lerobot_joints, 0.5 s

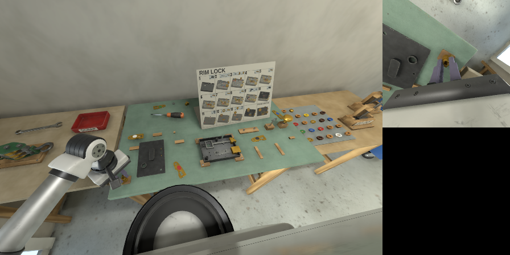R joints -114 89 86 139 88 94 110, 463 223 36, 0 1 -100, -71 71 1, 15. Torso joints 610. Base. Head -10 50. Camera 246 -13 547, 63 -11 -77, -17 -99 0
{"j1.pos": -114.4, "j2.pos": 88.8, "j3.pos": 85.8, "j4.pos": 139.5, "j5.pos": 87.8, "j6.pos": 93.8, "j7.pos": 110.0, "grip.pos": 13, "t1.pos": 609.5, "forward.pos": 0.0, "left.pos": 0.0, "turn_left.pos": 0.0, "pan.pos": -9.9, "tilt.pos": 49.9}

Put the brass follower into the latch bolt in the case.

{"j1.pos": -103.3, "j2.pos": 93.7, "j3.pos": 77.8, "j4.pos": 143.5, "j5.pos": 78.1, "j6.pos": 94.5, "j7.pos": 94.0, "grip.pos": 0, "t1.pos": 609.6, "forward.pos": -0.1, "left.pos": -0.1, "turn_left.pos": 0.0, "pan.pos": -10.0, "tilt.pos": 49.9}
